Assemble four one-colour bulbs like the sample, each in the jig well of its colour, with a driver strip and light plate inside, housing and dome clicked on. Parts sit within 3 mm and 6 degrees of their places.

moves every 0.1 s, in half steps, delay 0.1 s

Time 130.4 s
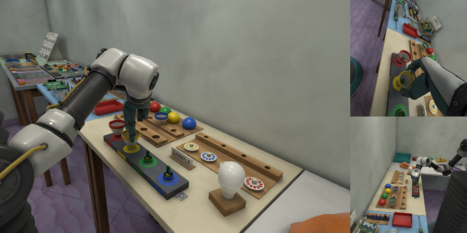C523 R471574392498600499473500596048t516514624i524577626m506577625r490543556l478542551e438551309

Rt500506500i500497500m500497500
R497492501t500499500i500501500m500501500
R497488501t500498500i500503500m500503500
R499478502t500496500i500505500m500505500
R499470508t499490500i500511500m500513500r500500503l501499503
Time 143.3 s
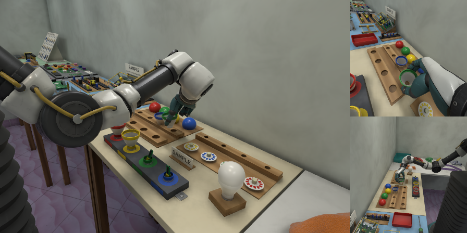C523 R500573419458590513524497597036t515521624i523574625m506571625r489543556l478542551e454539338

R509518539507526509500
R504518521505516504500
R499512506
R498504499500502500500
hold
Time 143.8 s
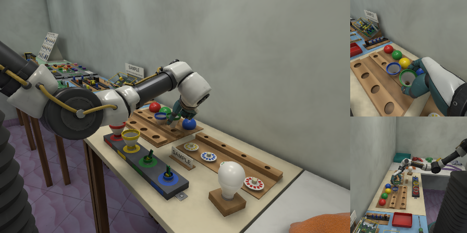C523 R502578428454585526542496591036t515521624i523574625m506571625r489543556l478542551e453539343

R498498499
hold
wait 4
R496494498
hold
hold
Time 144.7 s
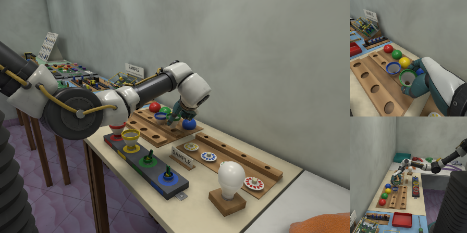C523 R502578428454585525542496591036t515521624i523574625m506571625r489543556l478542551e453539343

R496496498
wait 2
R499502502499500488500
R501506503497500477500
R498508504495500476500
R497508503496500485500
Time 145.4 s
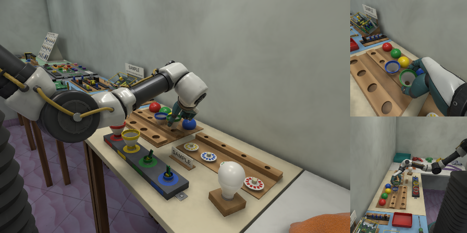C523 R503579428462589524542493591036t515521624i523574625m506571625r489543556l478542551e451541343

R496506500497500492500
R496506498
R496504498
R496502498
R496500498
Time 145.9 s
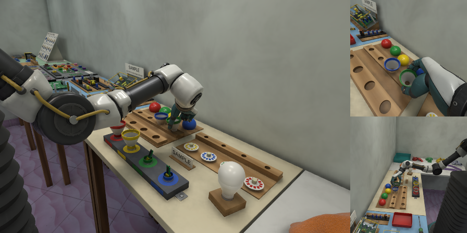C523 R503582428467592522542493591036t515521624i523574625m506571625r489543556l478542551e449542344

R496498498
R495498502
R494498504
R493500506
R496498505501500503500
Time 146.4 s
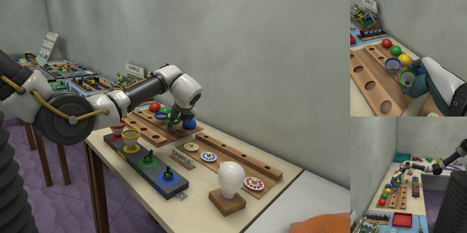C523 R502582428467592522542493591036t515521624i523574625m506571625r489543556l478542551e448542344

R497498501503500503500
R499498497502500505500
R500500496504500506500
R502500496505500509500
R503502497505500509500
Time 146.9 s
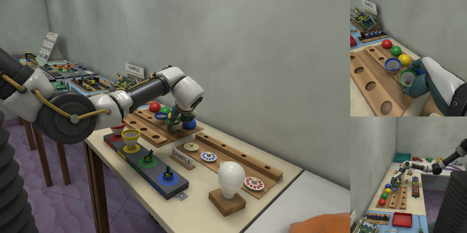C523 R503583428463590524542493591036t515521624i523573625m506571625r489543556l478542551e449542344

R503500497503500508500
R501500498501500507500
hold
hold
hold
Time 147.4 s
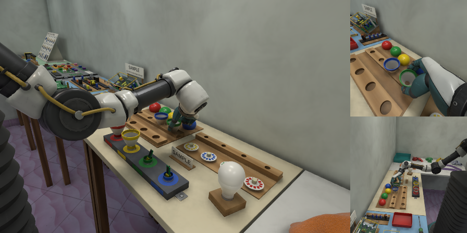C523 R503584428458587526542494590037t515520624i523573625m506571625r489543556l478542551e452540344

Rt501506499i500495499m500498499
Rt501500500i500499500m500499500
Rt500498500i500502500m500502500
Rt500496500i500504500m500505500
Rt500490500i500511500m500513500r500499502l500499501
Rt500487500i500513500m500515500r501497503l501498505
Rt500491500i500509500r500498506l500499503
Ri500503500r500499504l501498503
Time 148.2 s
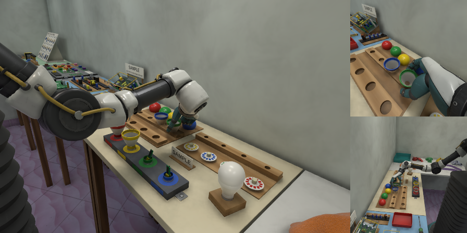C523 R503584428458587526542494590059t515510624i524585625m506583625r490541558l478541553e451540344

Rl501498503
Rr500500502
R498494499r500500502
R498490499r500500502l500500502
R498482499r500500502
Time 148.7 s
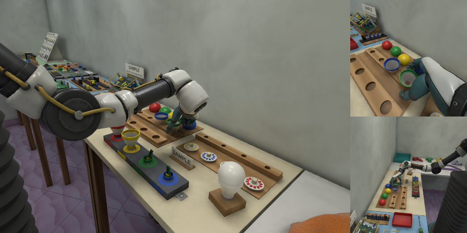C523 R503584428458587526542494590067t515506624i524588625m506588625r490540564l479538558e451540344

R498474499r500500502
R496466498498502495500
R496460500493506486500
R493458501487508479500
R492458503484510478500
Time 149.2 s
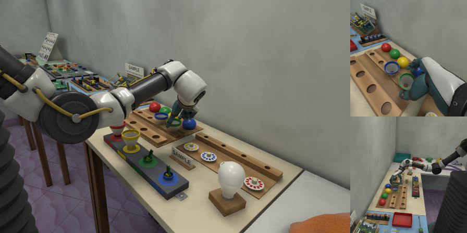C523 R503577428464590524544494590067t515506624i524588625m506588625r490540566l478538559e451541343

R493464501485508480500
R495474502489506484500
R498486499493504491500
R498492499
hold
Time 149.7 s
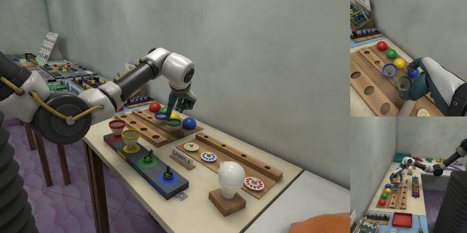C523 R503571428477596517549496587067t515506624i524588625m506588625r490540566l478538559e445543346

hold
Rt500499500i500501500m500499500
Rt500496501i498506501m499488498
Rt500489500i495512500m499467481
Rt500485499i493514499m499461463
Rt500487498i494511498m500472460
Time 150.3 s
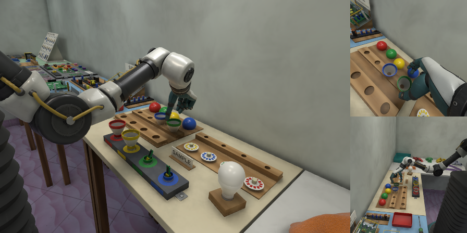C523 R503571428477596517549496587067t515501625i521595626m506571619r490540566l478538559e445543346

Ri498505499m501490474
Ri498501499m501497489
Rm501499494
Rm500500495
Ri500501500
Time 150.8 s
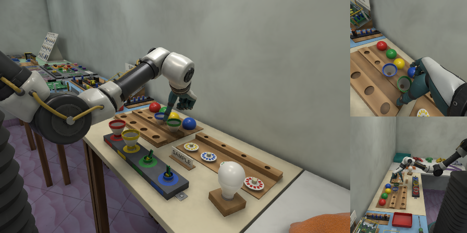C523 R503571428477596517549496587071t515488623i515605624m506543578r490540566l478538559e445543346

R496496498t500511502i500491502m500500499
R495492491496502498500t500517502i500482502
R493488482492502499500t500515501
R489488465487504499500t500510500i500489500
R485490445481508498500t500509500i500489500
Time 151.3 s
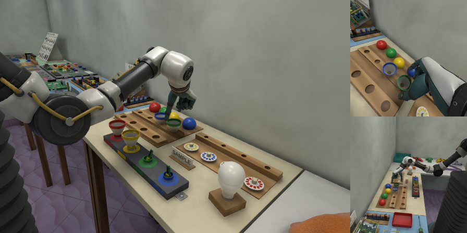C523 R503571427478596515549498587052t515501625i515592626m506544575r490540566l478538559e445544346

R481496424474512500500t500511500i500488500
R476500409470512500500t500510500i500488500
R475504397467514501500t500509500i500488500
R473504392464514502500t500509500i500492500
R473506392463514504500t500509500i500494500
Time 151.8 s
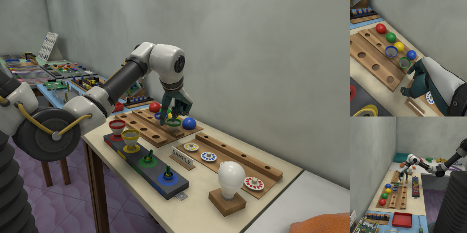C523 R498570407479598496557516580025t515517625i515572626m506543574r490540566l478538559e442548337

R474508399465514506500t500502499i500495499
R479510412469512506500t501506498i501490498m500500498r500501499l501501499
R483510429474510504500t500503499i500498499m500500499r500501500l500501500
R489512451481506503500t500508499i500496499m500500499r500500499l500501499
R490512472488504503500t501511498i501493498m500500497r500500497l500500498
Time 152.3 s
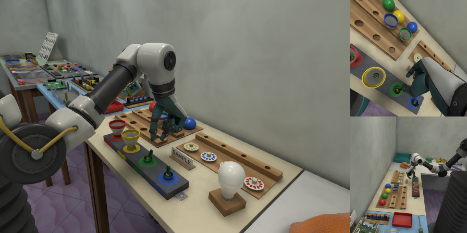C523 R493573383473593473565538566010t515527624i516561624m506543573r490540565l479539559e441550326

R494508489t501512497i502490497l501500497
R497504497t499496502i499506502m500500502r500500502l500500501
Rm500500502r500500502l500500502
Rt499492502m500500502r500500502
Rm500500501r500500501l501500501
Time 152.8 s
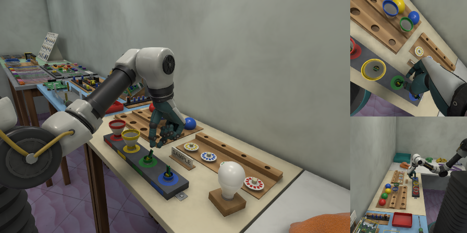C523 R492575379471591469565542563006t515531624i516562625m506543573r490540565l478539558e440551324

hold
Rr500500501
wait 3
R489498495500514496500
R484500493499524493500
R482506492499524493500
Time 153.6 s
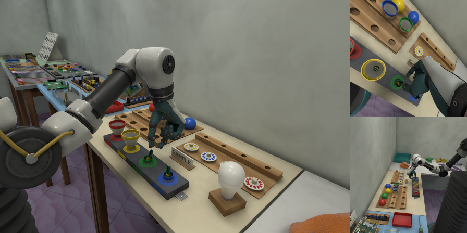C523 R492575379471591470567542561010t515529624i515565626m507543574r490540566l479539559e440551324

R489508495498514495500
R491510496
R495510498500502500500
hold
R498500499
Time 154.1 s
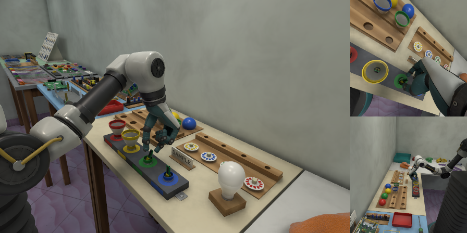C523 R489578377471592472575540552010t515529624i515565626m507543574r490540566l479539559e435553323

hold
hold
R498498499t500505500i500494500
R496500498
Ri501494500
Rt500504500i501494500
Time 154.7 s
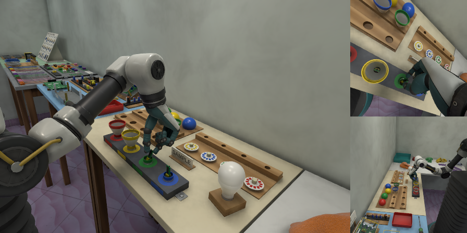C523 R489579377471592472575540552004t515533624i516560626m507543574r490540566l479539559e435554323

Rt500504500i501494500
Rt500504500i501494499
Rt500501500i500497499
Rt500503498i500496498m500500498r500500498l500500499
R496494500502500496500t501505498i501495498m500500497r500500497l500500498
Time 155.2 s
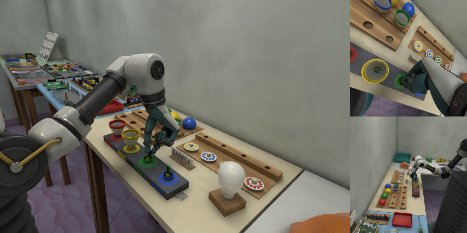C523 R489579377471592472575540552000t515534625i516555626m507543574r490540566l479539559e435554323

R495490498506498492500i501495499m500500497
R491486496512498483500m500500498r500501498l500500498
R490482493517496477500
R488476493520496474500
R488472493520496474500
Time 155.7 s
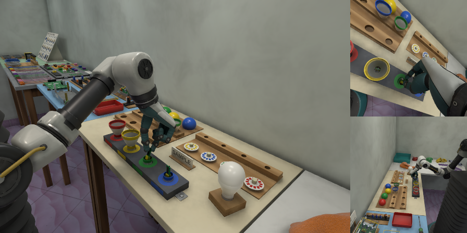C523 R488577376483596480578526557000t515535624i516554626m507544570r490541563l479539556e431555317

R486470492520496474500
R486472492519496476500
R488476493517496481500
R491482496513496486500
R495488498
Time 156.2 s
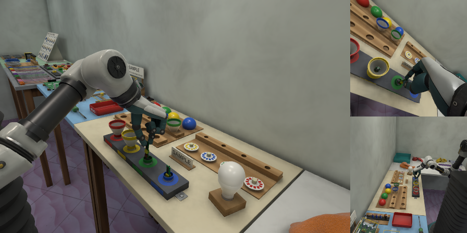C523 R486570375503600496579500562000t515535624i516554626m507544570r490541562l479539556e424556304

R496494498504500495500
R497496501501500498500
hold
hold
hold
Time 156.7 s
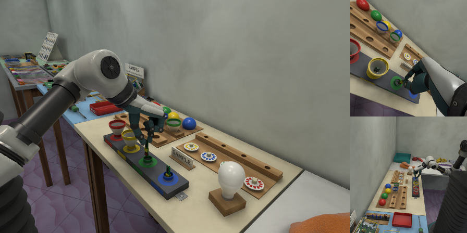C523 R486570374506600498578497562000t515535624i516554626m507544570r490541562l479539556e422555301

hold
hold
R498498504
R500500504
hold
R499498502
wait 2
R499502502503502497500
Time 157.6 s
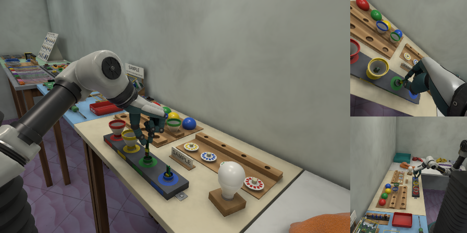C523 R486570375506600498578497562000t515535624i516554626m507544570r490541562l479539556e422556302

R499508502506502496500
R499518502505502498500
R499522502
R497524501
R497524501
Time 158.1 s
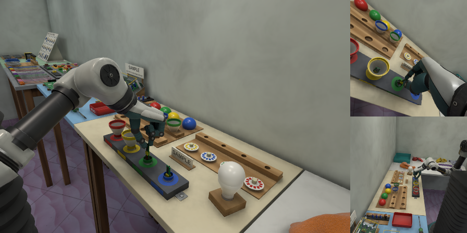C523 R486573375507600501579494561000t515535624i516554626m507544570r490541562l479539556e420556300

R499518502
R499512502
R499506502
R499504502
hold
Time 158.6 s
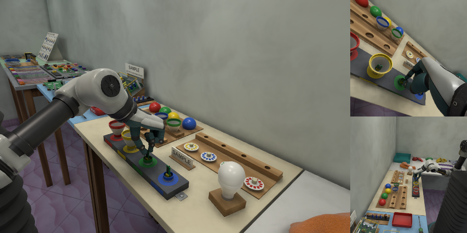C523 R486578375507600501579494561000t515535624i516554626m507544570r490541562l479539556e417556299

hold
Rt500503500i500496499m500500499r500500499
Rt500501500i500499500
Rt500499500i500501500m500500501r500500501
Rt500497500i500503500m500500501r500500501
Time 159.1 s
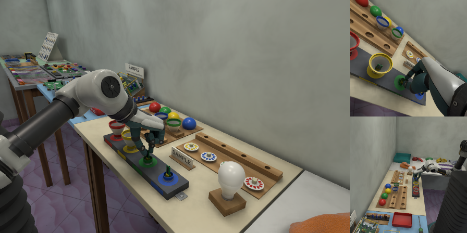C523 R486578375507600501579494561000t515535624i516555626m507544569r490541562l479539556e417556299

Rt500495500i500505500
Rt500494500i499508499m500500502r500500501l500500502
Rt500499500i499506499r500500502
Ri499503500m500500502
Rm500500502r500500502l500500502
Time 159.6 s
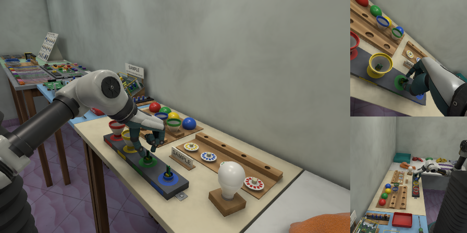C523 R486578375507600501579494561008t515530624i515562625m507544572r490541564l478539558e417556299

R498492499t500501500
R498486499r500499501
R499480497
R499476497
R497476497
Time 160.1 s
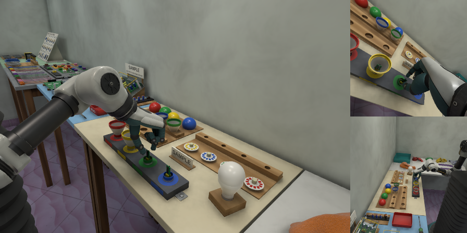C523 R486576374507600501579494561007t515531624i515563626m507543574r490540566l478539560e418556298

R497478497
R496482498
R498486499
hold
hold
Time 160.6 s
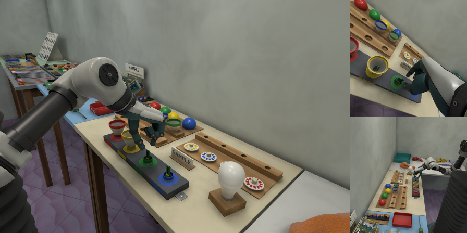C523 R486572373507600501579494561007t515531624i515563626m507543574r490540566l478539560e421555297

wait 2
Rt500496501i500506501m499500504
Rt500483503i499520502m499504522
Rt500468501i505533500m498527543
Rt500464497i505532497m497551543
Rt500474496i506523496m501555525
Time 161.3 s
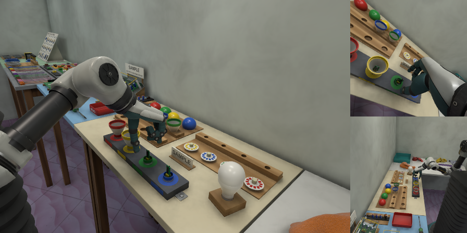C523 R486572373507600501579494561051t515507627i517590627m504558611r490540566l478539560e421555297

Ri505511498m503534506
Rm502516500
Rm501506500
R498496504t500505501i501494501m500492500
R500492509500498500500t500511501i500488500m500488500
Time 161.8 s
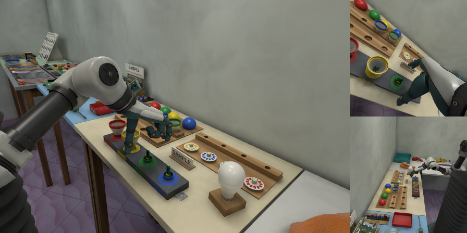C523 R486572373507600501579494561096t515488623i523604625m506606625r490540566l478539560e421555297

R504488517500494500500t500515501i500490500m500488500
R509488534500488500500t500508500i500494498m500495500
R514492552499482502500t500505500m500496500
R521496572498476504500t500503500
R525498587498470504500t500505500i500498500m500497500r500501498l501500498
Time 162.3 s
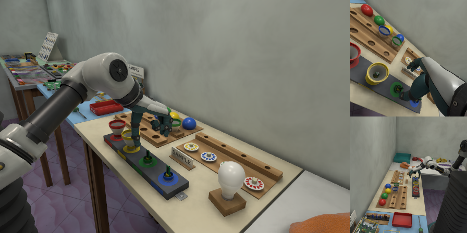C523 R488570379507600501574494567073t515503624i523591625m506592625r490540566l478539560e424556303

R528500600498466504500t500501500m500499500r499500500l501500500
R531502605501464503500t500499500r500500501
R532502608501464503500
R531502605499464502500
R531502603499466502500
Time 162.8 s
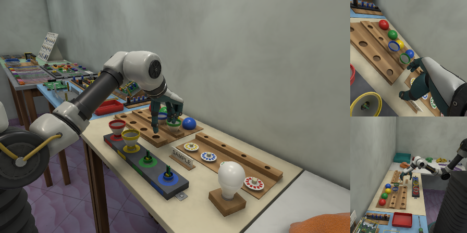C523 R496571406502600501550498586069t515505624i523589625m506589625r490540566l479539560e432554328

R528502595499468502500
R524504580499472502500
R518506564499478502500
R510510542500484500500
R505510524500490500500
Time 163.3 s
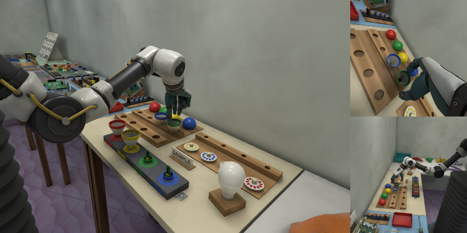C523 R503573426500600500528500596070t515504624i523589625m506589625r490540566l479539560e441545350

R500508509
hold
R498500499
hold
hold
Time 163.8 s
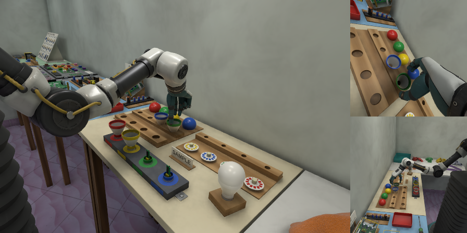C523 R504575428500600500525500597070t515504624i523589625m506589625r490540566l479539560e442543353

hold
hold
hold
R496496498
R495494498
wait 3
R498506499t500505500i500494500m500495500
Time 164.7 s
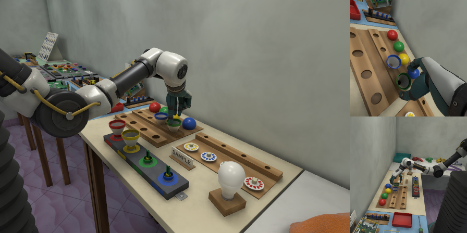C523 R503575428500600500525500597070t515504624i523589625m506589625r490540566l479539560e442543352

R498514499
R498518499t500505500i500494500m500495500
R498512499t500504500i500495500m500495500
Rt500504500i500495500m500495500
Rt500504500i500495500m500495500
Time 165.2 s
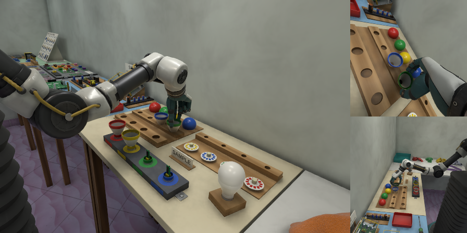C523 R504579428500600500525500597055t515511624i523581625m506582625r490540566l479539560e441543352

Rt500504500i500495500m500495500
Rt500499500i500501500m500495500
Rt500501500i501500500m500499500
Rt501507499i500497500m500498499r500500499l500500499
R496494498t501514499i500494500m500496499r500500497l500500497
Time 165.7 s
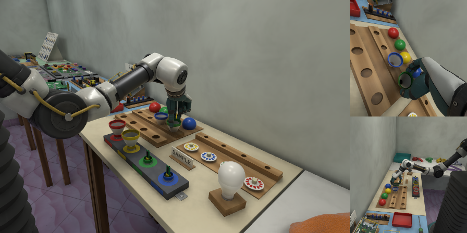C523 R504579428500600500525500597052t515511624i524579625m506578626r490540566l479539560e441543352

R496488498t501516498i499493499m500493498
R496478498500498500500t500514498r500500497l501500497
R496470494498494499500t500515498i499491499m500491498r500500497
R488466477496486500500l501501498
R480468456493476501500t501515498r500500497l500500498
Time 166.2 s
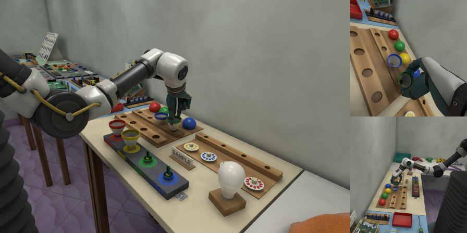C523 R503575427500600499522501597048t515514624i524577625m506578625r491540562l479539556e442543352

R473472438491468500500
R471474431489464500500r499500497l500500498
R468478427489464500500
R467478427489464500500
R467478425487462499500r500501499l500501499
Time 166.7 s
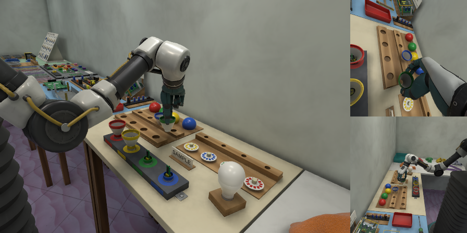C523 R497569411502600492495509600048t515514624i524577625m506577625r490540558l479540553e445545342

R467478425487462499500
R467480425488462497500
R467480427490464498500r500501499l500501499
R467480427490464498500
R467482425489464495500
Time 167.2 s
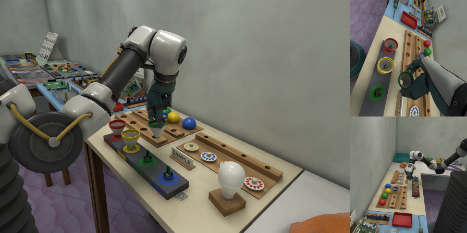C523 R490565393509598484465518592048t515514624i524577625m506577625r490541557l478541551e449546327

R469486430491466496500r500502499
R472492440493470497500
R480502461495480498500
R487510479496488498500
R494508493
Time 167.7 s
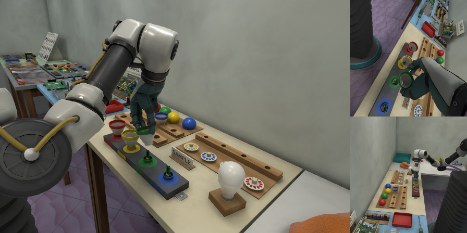C523 R484563378517597481445525580048t515514624i524577625m506577625r490543556l478542551e453543311

R498504499
hold
hold
R497498501
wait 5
R499498502
hold
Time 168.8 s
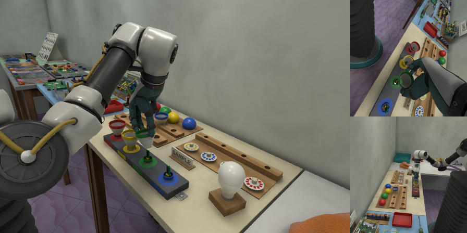C523 R484565378517597481444526579048t515514624i524577625m506577625r490543556l478542551e452543310

hold
hold
R496500500497500503500
R496504500493500506500
R497506501
R497504501
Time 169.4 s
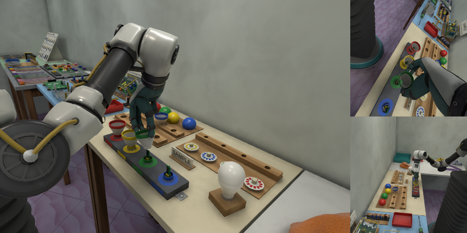C523 R484565378515597479444526579048t515514624i524577625m506577625r490543556l478542551e452544312

R497500501
hold
Rt502515499m500492499
hold
hold
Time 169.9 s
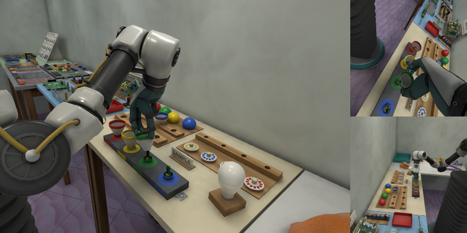C523 R483566378514596478443526578048t515514624i524577625m506577625r490543556l478542551e451544312

R498498499
hold
R499500497
R500500496
R502498496
